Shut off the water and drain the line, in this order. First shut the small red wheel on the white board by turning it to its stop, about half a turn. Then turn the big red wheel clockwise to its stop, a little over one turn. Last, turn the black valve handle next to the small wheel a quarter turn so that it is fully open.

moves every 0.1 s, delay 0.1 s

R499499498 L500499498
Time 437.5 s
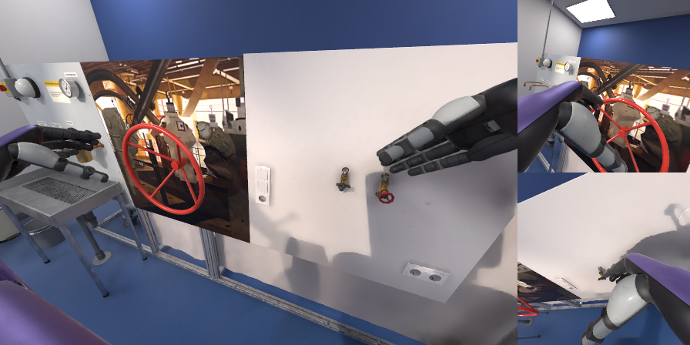C527 R580547366427565520551532580168t526482716i537682718m507683719r478684713l451681680e688563260 L362560395555550567555539426168t526518716i537318718m507317719r478316713l451319680e346655290

L499499499
hold
hold
L499499498
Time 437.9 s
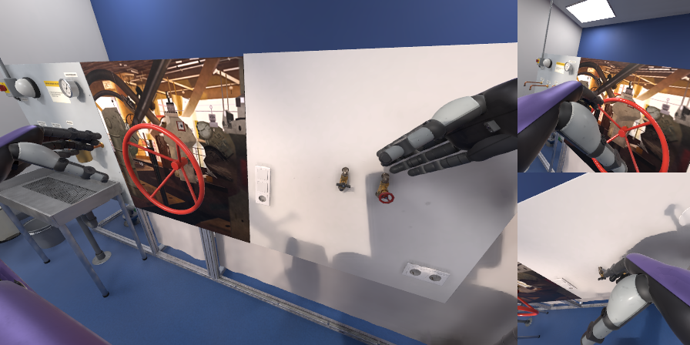C527 R580547366427565520551533580168t526482716i537682718m507683719r478684713l451681680e688563260 L362560396555550567555539426168t526518716i537318718m507317719r478316713l451319680e346655290

hold
L499499498
hold
hold
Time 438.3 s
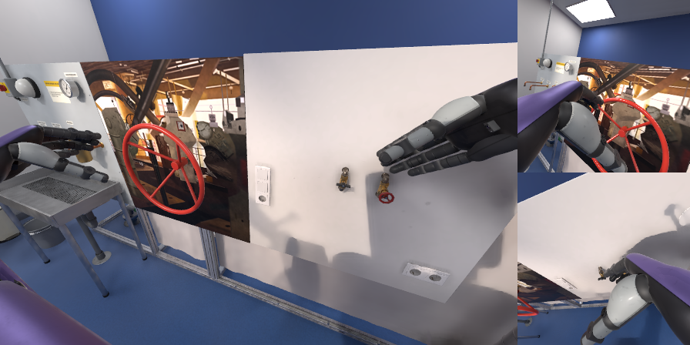C527 R580547366427565520551533580168t526482716i537682718m507683719r478684713l451681680e688563260 L362560395555550567555539426168t526518716i537318718m507317719r478316713l451319680e346655290

hold
hold
hold
hold
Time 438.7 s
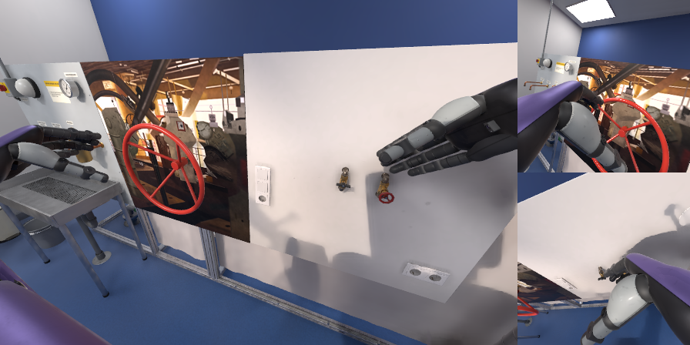C527 R580547366427565520551533580168t526482716i537682718m507683719r478684713l451681680e688563260 L362560395555550567555539426168t526518716i537318718m507317719r478316713l451319680e346655290

hold
hold
hold
hold
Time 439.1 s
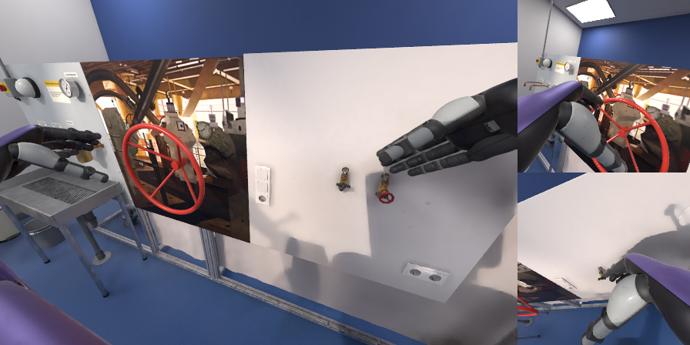C527 R580547366427565520551533580168t526481716i537682718m507683719r478684713l451681680e688563260 L362560395555550567555539426168t526518716i537318718m507317719r478316713l451319680e346655290

hold
hold
hold
hold
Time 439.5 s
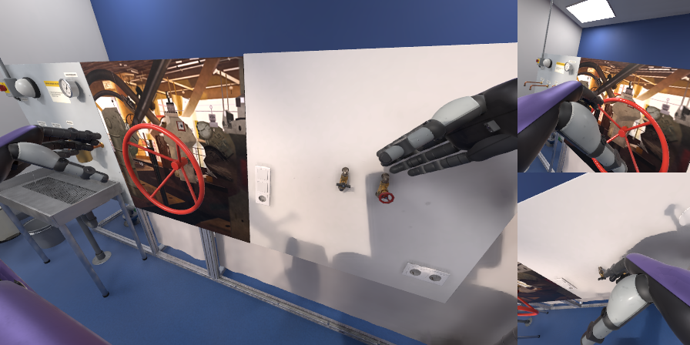C527 R580547366427565520551533580168t526481716i537682718m507683719r478684713l451681680e688563260 L362560395555550567555539426168t526518716i537318718m507317719r478316713l451319680e346655290

hold
hold
hold
hold
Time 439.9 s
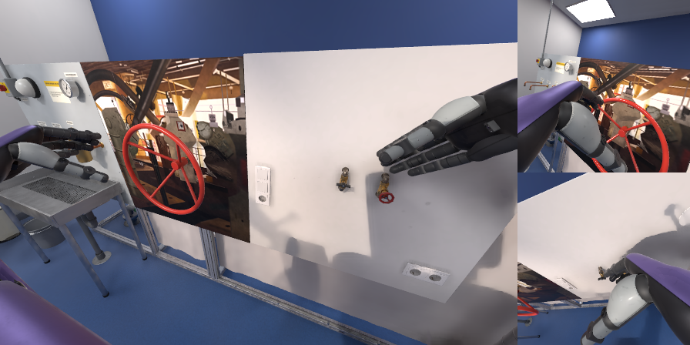C527 R580547366427565520551533580168t526481716i537682718m507683719r478684713l451681680e688563260 L362560395555550567555539426168t526518716i537318718m507317719r478316713l451319680e346655290

hold
hold
hold
hold
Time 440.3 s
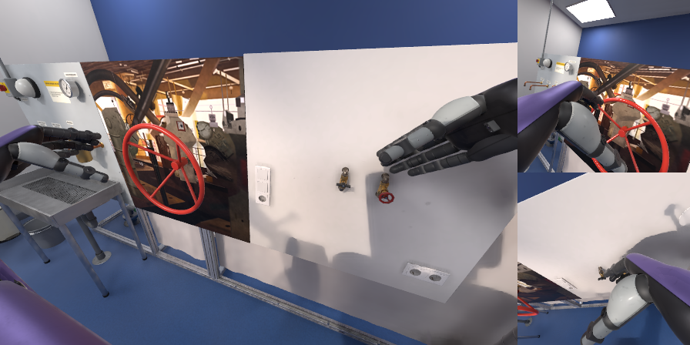C527 R580547366427565520551533580168t526482716i537682718m507683719r478684713l451681680e688563260 L362560395555550567555539426168t526518716i537318718m507317719r478316713l451319680e346655290

hold
hold
hold
hold
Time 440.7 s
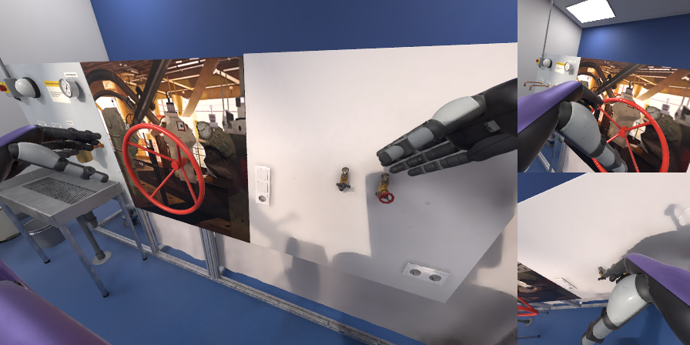C527 R580547366427565520551533580168t526482716i537682718m507683719r478684713l451681680e688563260 L362560395555550567555539426168t526518716i537318718m507317719r478316713l451319680e346655290

hold
hold
hold
hold
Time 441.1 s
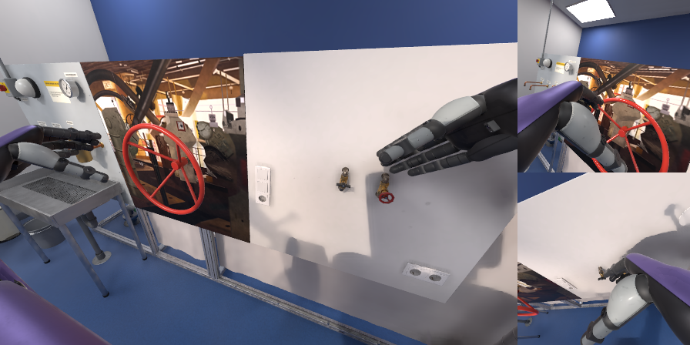C527 R580547366427565520551533580168t526482716i537682718m507683719r478684713l451681680e688563260 L362560395555550567555539426168t526518716i537318718m507317719r478316713l451319680e346655290

hold
hold
hold
hold
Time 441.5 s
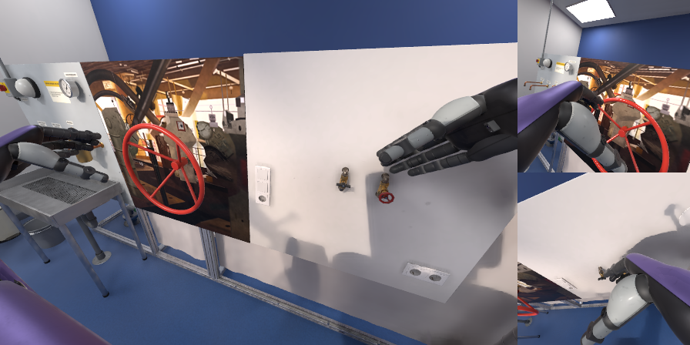C527 R580547366427565520551533580168t526482716i537682718m507683719r478684713l451681680e688563260 L362560395555550567555539426168t526518716i537318718m507317719r478316713l451319680e346655290

hold
hold
hold
hold
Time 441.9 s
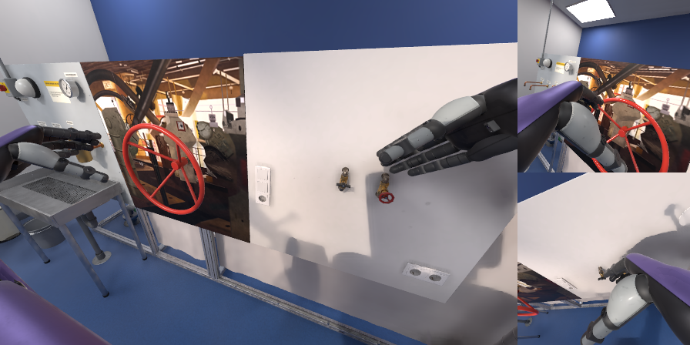C527 R580547366427565520551533580168t526481716i537682718m507683719r478684713l451681680e688563260 L362560395555550567555539426168t526518716i537318718m507317719r478316713l451319680e346655290

hold
hold
hold
hold
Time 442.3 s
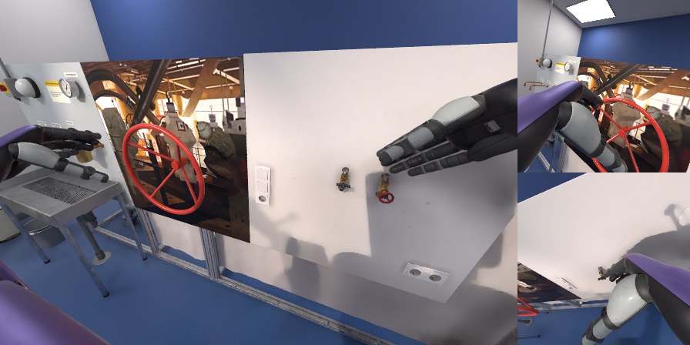C527 R580547366427565520551533580168t526481716i537682718m507683719r478684713l451681680e688563260 L362560395555550567555539426168t526518716i537318718m507317719r478316713l451319680e346655290

hold
hold
hold
hold
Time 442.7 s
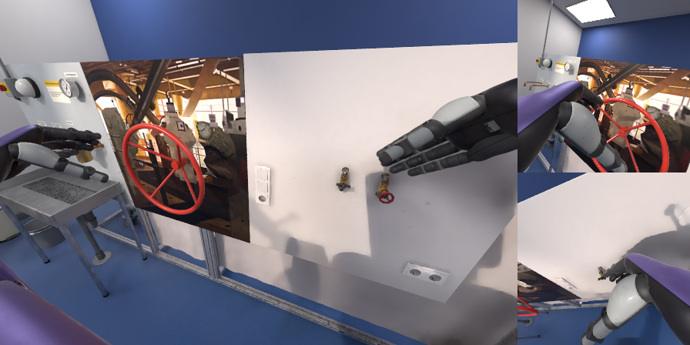C527 R580547366427565520551533580168t526482716i537682718m507683719r478684713l451681680e688563260 L362560395555550567555539426168t526518716i537318718m507317719r478316713l451319680e346655290

hold
hold
hold
hold
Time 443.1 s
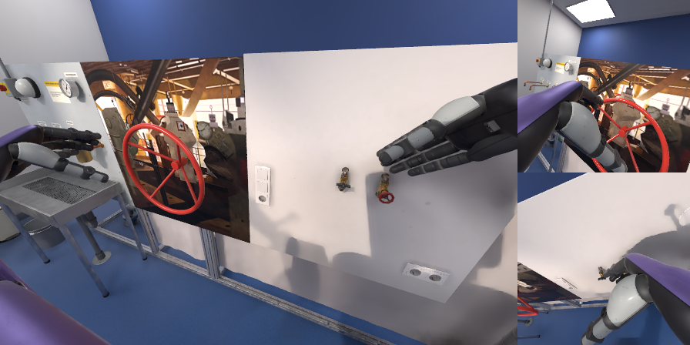C527 R580547366427565520551533580168t526482716i537682718m507683719r478684713l451681680e688563260 L362560395555550567555539426168t526518716i537318718m507317719r478316713l451319680e346655290

hold
hold
hold
hold
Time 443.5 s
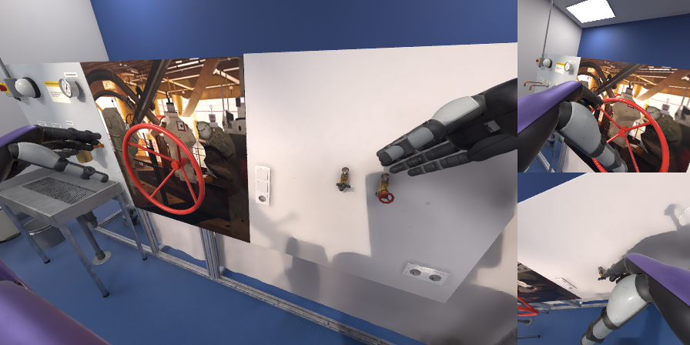C527 R580547366427565520551533580168t526481716i537682718m507683719r478684713l451681680e688563260 L362560395555550567555539426168t526518716i537318718m507317719r478316713l451319680e346655290

hold
hold
hold
hold
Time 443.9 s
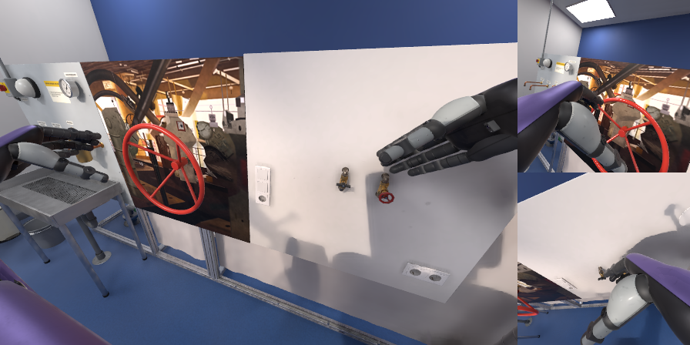C527 R580547366427565520551533580168t526481716i537682718m507683719r478684713l451681680e688563260 L362560395555550567555539426168t526518716i537318718m507317719r478316713l451319680e346655290

hold
hold
hold
hold
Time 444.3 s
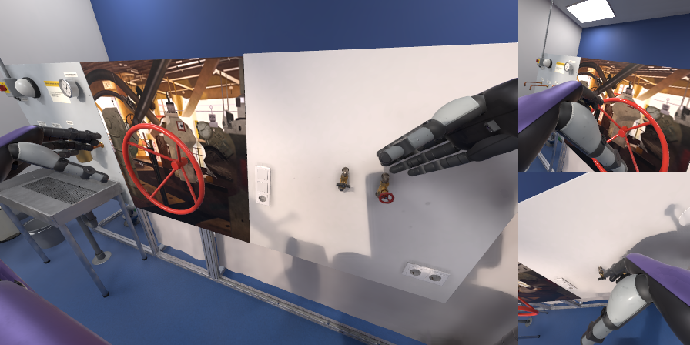C527 R580547366427565520551533580168t526482716i537682718m507683719r478684713l451681680e688563260 L362560395555550567555539426168t526518716i537318718m507317719r478316713l451319680e346655290

hold
hold
hold
hold
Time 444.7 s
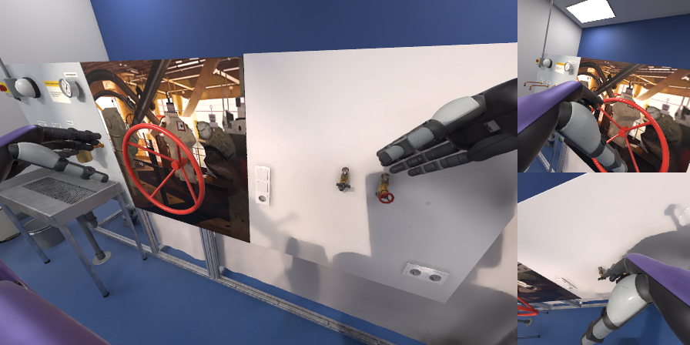C527 R580547366427565520551533580168t526481716i537682718m507683719r478684713l451681680e688563260 L362560395555550567555539426168t526518716i537318718m507317719r478316713l451319680e346655290

hold
hold
hold
hold
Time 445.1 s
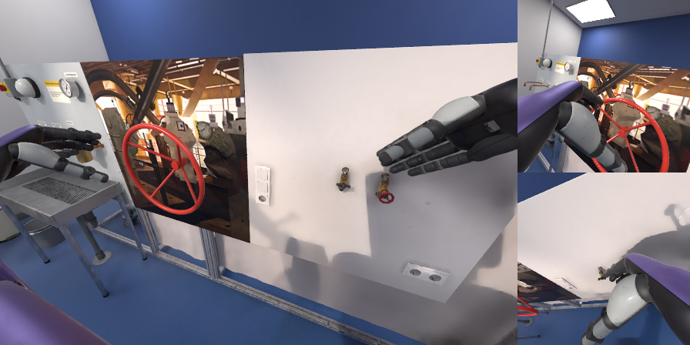C527 R580547366427565520551533580168t526481716i537682718m507683719r478684713l451681680e688563260 L362560395555550567555539426168t526518716i537318718m507317719r478316713l451319680e346655290

hold
hold
R500499499t500501500i500499500m500499500r500499500 Lt500499500i500501500m500501500r500501500l500501500
R501500499499502501500t500509501i500491501m500491500r500491500l500494504 L497501499t500491501i500509501m500509500r500509500l500506504
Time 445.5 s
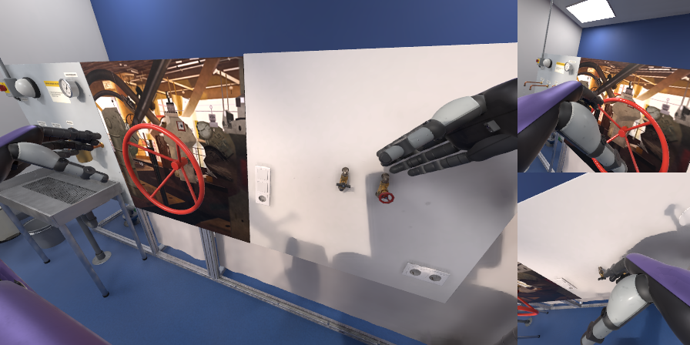C527 R580547366427565520551533580168t526482716i537682718m507683719r478684713l451681680e688563260 L362560395555550567555539426168t526518716i537318718m507317719r478316713l451320680e346655290

R503501499497505502500t500512501i500486501m500488500r500488500l500491505 L495503500500499499500t500488501i500514501m500512500r500512500l500508504
R506503499493510505500t500515501i500486500m500488500r500488500l500493504 L492506503500498497500t500485501i500514500m500512500r500512500
R508505499490514508500t500513500i500489500m500488500r500488500 L490509505500497496500t500487500i500511500m500512500r500512500
R510507500487516510500t500513500i500488500m500488500r500488500l501492504 L488513507501497495500t500487500i500512500m500512500r500512500
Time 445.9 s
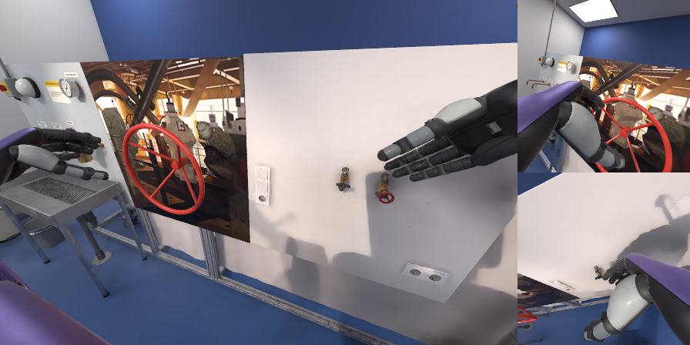C527 R582548366425561525559544568141t526499718i537664719m507668719r478669713l451671685e688562260 L359563397555548568558537427141t527501718i537335719m507332719r478331713l451328684e349657288

R510509501484517511500t500513500i500487500m500488500r500488500l501490504 L487515507501497495500t500487500i500513500m500512500r500512500l500502501
R510510501483517513500t500513500i500488500m500488500r500488500l500490504 L486515508501496494500t500487500i500512500m500512500r500512500
R509510501483516514500t500512500i500488500m500488500r500488500 L486515509500495494500t500488500i500512500m500512500r500512500
R509511500483515514500t500510500i500488500m500488500r500488500l500489502 L488515510500495494500t500490500i500512500m500512500r500512500l501505502
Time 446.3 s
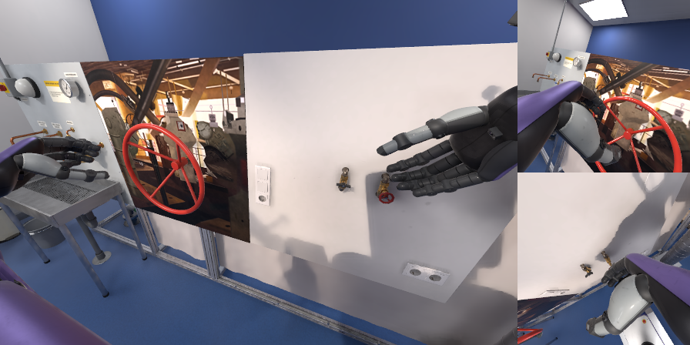C527 R587552368421552531561570538109t526515718i537649719m507652719r478652713l451660690e687563261 L353569401556543571564532430109t527485718i537351719m507348719r478347713l451329685e357663286

R508511500483514515500t500510500i500488500m500488500r500488500l500483502 L489515510500496494500t500490500i500512500m500512500r500512500l501512505
R506512500483513516500t500510500i500488500m500488500r500488500 L489516511500496494500t500491500i500512500m500512500r500512500l501519506
R505512500482512516500t500509500i500488500m500488500r500488500l500489500 L489516511500495494500t500491500i500512500m500512500r500512500l500523504
R505512500482512516500t500509500i500495500m500488500r500488500l500490500 L491516511500495494500t500492500i500505500m500512500r500512500
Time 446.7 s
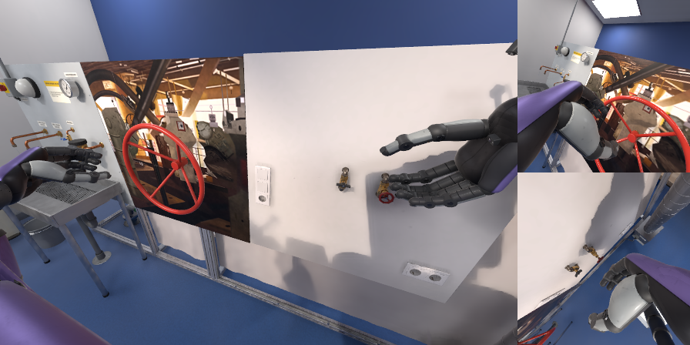C527 R589557368417543536549587508085t526526718i537635719m507639719r478639713l451644692e687566261 L349575406556538574569527433085t527475718i537365719m507361719r478361713l452346691e362666285

R505513500482511516500t500509500i500495500m500495500r500495500l500490500 L491516511500495494500t500492500i500505500m500505500r500505500l500510500
R504513499482510517500t500502500m500495500r500496500l500496500 L491516511501496494500t500493500m500505500r500504500l500510500
R504513499482510517500t500502500m500498500l500497500 L491516511501496494500t500496499i500506499m500502499l500509500
R504513500482510517500m500499500 L492516512500496493500t499500500i500501500m500502500l500501500
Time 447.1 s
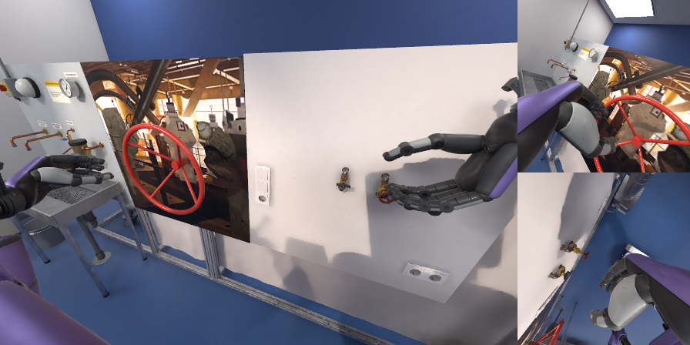C527 R591562369415532541524594475069t526533718i537628719m507629719r478630713l452634691e686572261 L345582412555533577575521437068t527465718i537372719m507371719r478369713l452364691e370670285

R503513499482510517500t500508499i500496499m500498499 L492516512500496493500t500496500i500503500m500501500l500502500
R503513499482510518500t500502500i500499500m500499500 L492516512500496494500t501487498i500506499m500503499
R502513499483510518500t500506500i500497500m500498500 L491516512500495494500t500498500i500501500m500501500
R503514499483510518500t500498501i500502501m500501501 L492516512500495493500t500504500i500496500m500499500
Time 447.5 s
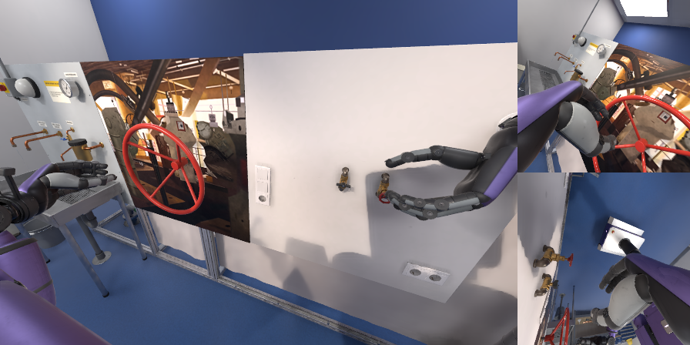C528 R593567369415523548493585447063t527537717i537626719m507628719r478629713l451632691e687580258 L342589418555527579579513441056t527457716i537377719m507373718r478371713l452367691e378672286

R503514498484511518500t500498500i500502500m500501500 L493516512500496493500t499508501
R503513497484512518500 L492516513500496493500
R502513497485512518500 L492515512500497493500
R502513497485512518500 L492516512500496493500
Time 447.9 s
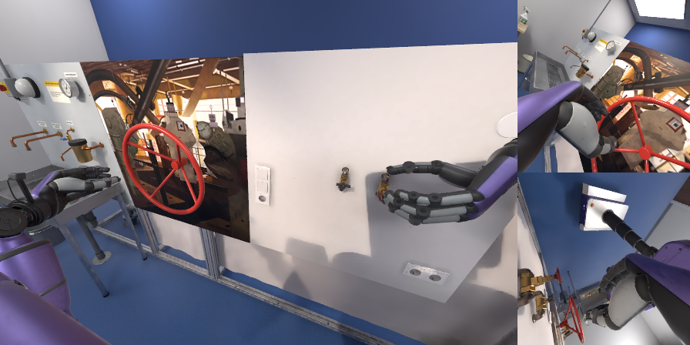C527 R594573370421515560458559431066t526536717i537628719m507628719r478629713l451632691e688592249 L338596425554520582583504444066t526464717i537372719m507372719r478371713l452367691e387674288

R502514497486513519500 L491517512500496493500
R502513497487514519500 L492516512499496493500
R501513496489515519500 L492515511499496493500e521499515
R501512496490516519500 L491516512500496493500e521499515
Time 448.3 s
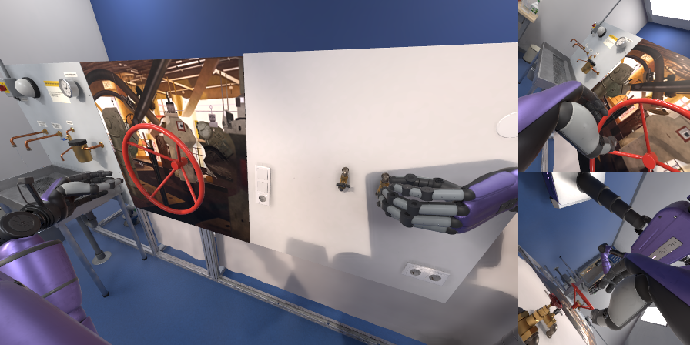C527 R595578370432511572433532432067t526535717i537628719m507628719r478629713l451632691e690600238 L335602430553515584585496447066t526464717i537372719m507372719r478371713l452367691e391675290

R501514496491517518500 L491516512500497493500e519499514
R501513497492518518500 L491517512500497493500
R501512496494519518500 L491516512500497493500
R501513496496519517500 L491516512499497493500
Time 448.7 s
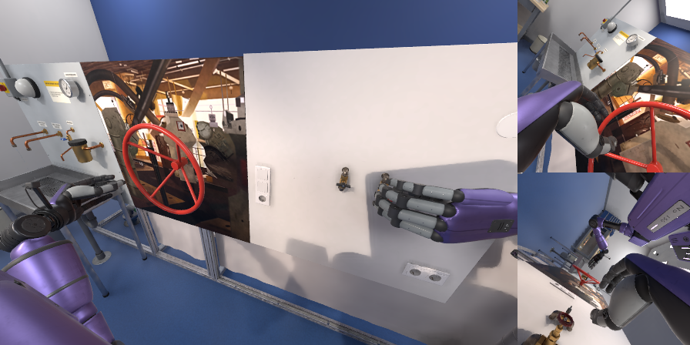C527 R597584371457509590410497457067t526535717i537628719m507628719r478629713l451632691e693610213 L331610437551508585585486450066t526464717i537372719m507372719r478371713l452367691e398674295

R500513497498520516500 L491515511499497493500
R499512498499519514500e490524475 L491515510499497493500
R499511497501518513500 L492514510500497494500
R499509498502517511500 L492512509500497494500
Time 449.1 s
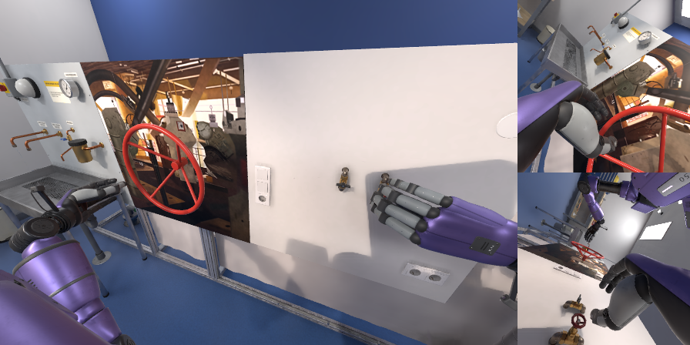C527 R599590372485508599404474488067t526535717i537628719m507628719r478629713l451632691e693613198 L327617442550503587585478452066t526464717i537372719m507372719r478371713l452367691e401674298

R498508498503515508500 L494510508499497495500
R497505499503513507500 L494510507499498496500
R496505499503513507500e500500516 L494510507499498496500
R494505501504515507500e491520522 L492512508500498494500
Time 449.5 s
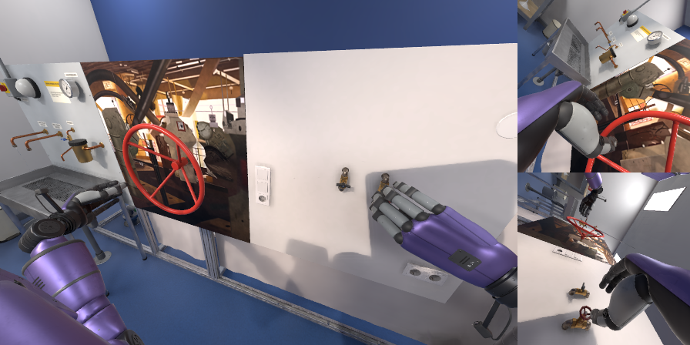C527 R601593372510504599409461511067t526535717i537628719m507628719r478629713l451632691e697605197 L325621446548500588584472454066t526464717i537372719m507372719r478371713l452367691e403673301

R494509501504516506500e485531525 L492512509500498494500
R497507501505515505500e482535523 L493510507500498495500
R498507499504512504500e482532519 L495507504
R499504498503508502500 L497504502499499498500
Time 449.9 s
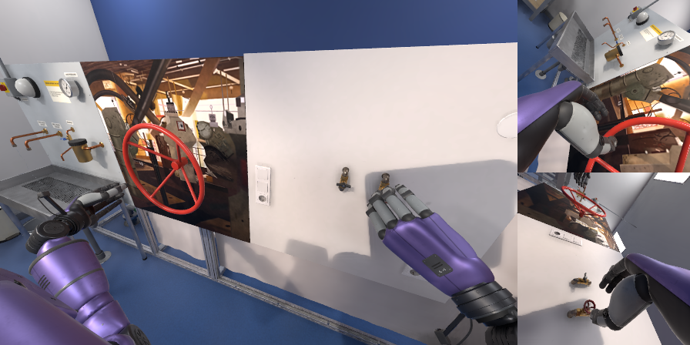C528 R601597372532502595417451528067t526535717i537628719m507628719r478629713l451632691e691617204 L322626449547495588582466454066t526464717i537372719m507372719r478371713l452367691e404672303

R498501498502504500500 L498502501499499498500
R499500499
hold
hold
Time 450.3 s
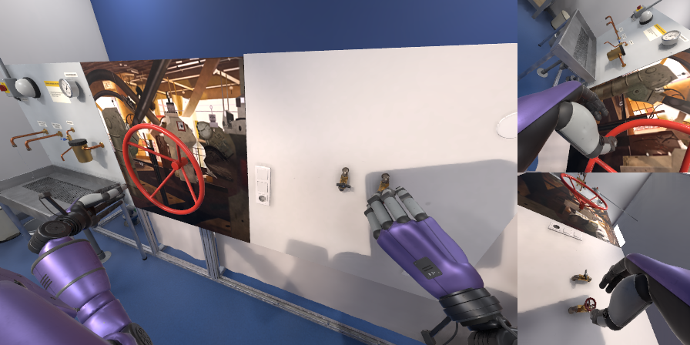C528 R602598372535500594419450531067t526535717i537628719m507628719r478629713l451632691e689620205 L321627450546495588582464455066t526464717i537372719m507372719r478371713l452367691e404672304

hold
hold
hold
R499498498 L499498498
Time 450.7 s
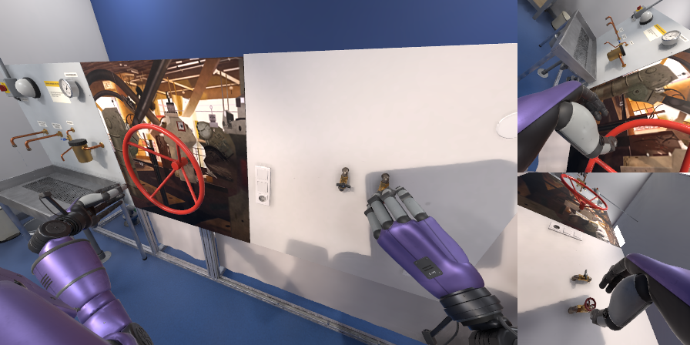C527 R601598372535500594419451530067t526535717i537628719m507628719r478629713l451632691e689620205 L321627450546495589582464455066t526464717i537372719m507372719r478371713l452367691e405672304

R498498498
hold
hold
hold
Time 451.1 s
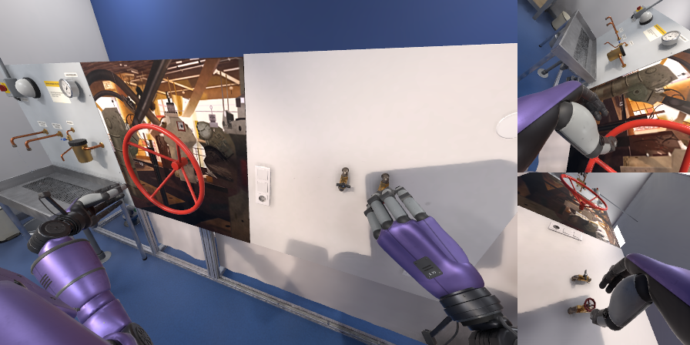C527 R601597372535500594419451530067t526535717i537628719m507628719r478629713l451632691e689620205 L321626450546496589582464455066t526464717i537372719m507372719r478371713l452367691e404672304

hold
hold
hold
hold
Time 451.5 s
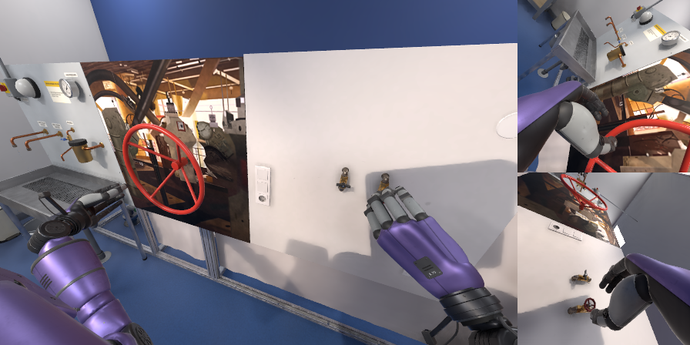C527 R601597372535500594419451530067t526535717i537628719m507628719r478629713l451632691e689620205 L321626450546495589582464455066t526464717i537372719m507372719r478371713l452367691e404672304

hold
hold
hold
hold
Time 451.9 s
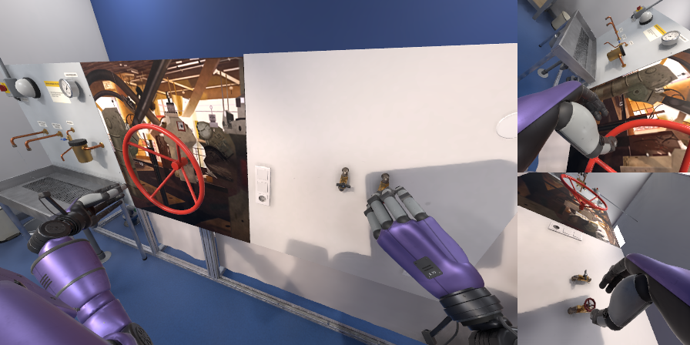C527 R601597372535500594419451530067t526535717i537628719m507628719r478629713l451632691e689620205 L321626450546495589582464455066t526464717i537372719m507372719r478371713l452367691e404672304

hold
hold
hold
hold
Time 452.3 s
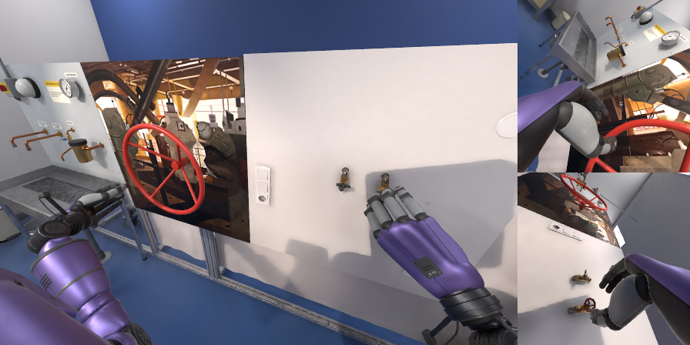C527 R601597372535500594419451530067t526535717i537628719m507628719r478629713l451632691e689620205 L321626450546495589582464455066t526464717i537372719m507372719r478371713l452367691e404672304

hold
hold
hold
hold
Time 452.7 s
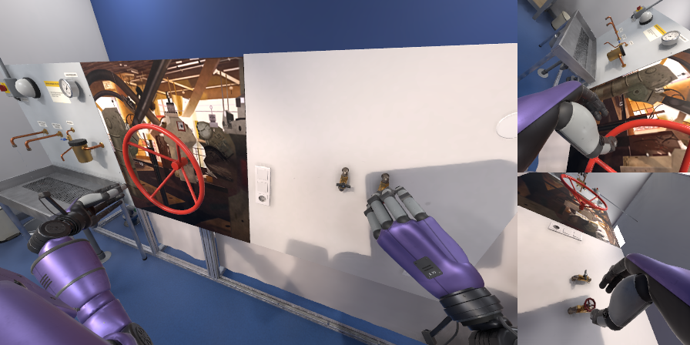C527 R601597372535500594419451530067t526535717i537628719m507628719r478629713l451632691e689620205 L321626450546495589582464455066t526464717i537372719m507372719r478371713l452367691e404672304

hold
hold
hold
hold
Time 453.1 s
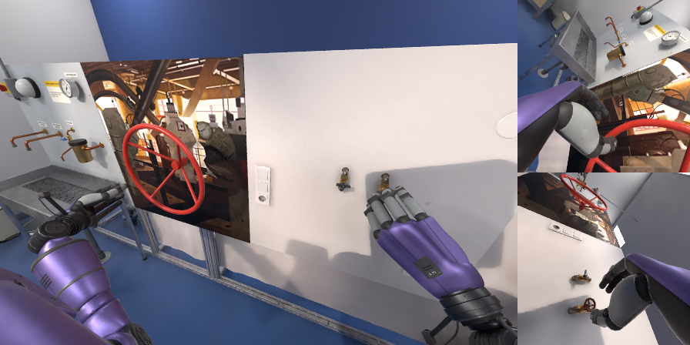C527 R601597372535500594419451530067t526535717i537628719m507628719r478629713l451632691e689620205 L321626450546495589582464455066t526464717i537372719m507372719r478371713l452367691e404672304

hold
hold
hold
hold
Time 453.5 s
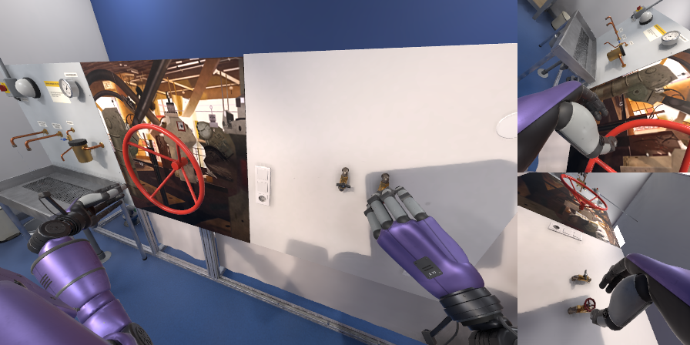C527 R601597372535500594419451530067t526535717i537628719m507628719r478629713l451632691e689620205 L321626450546495589582464455066t526464717i537372719m507372719r478371713l452367691e404672304

hold
hold
hold
hold
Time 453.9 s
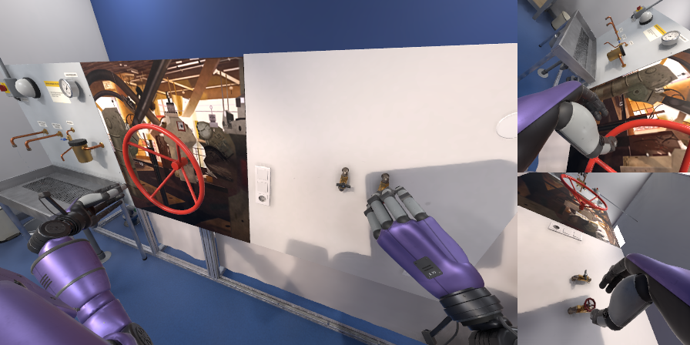C527 R601597372535500594419451530067t526535717i537628719m507628719r478629713l451632691e689620205 L321626450546495589582464455066t526464717i537372719m507372719r478371713l452367691e404672304

hold
hold
hold
hold
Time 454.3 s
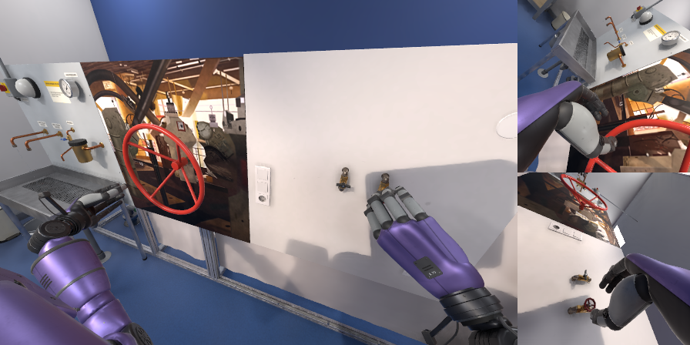C527 R601597372535500594419451530067t526535717i537628719m507628719r478629713l451632691e689620205 L321626450546495589582464455066t526464717i537372719m507372719r478371713l452367691e404672304

hold
hold
hold
hold
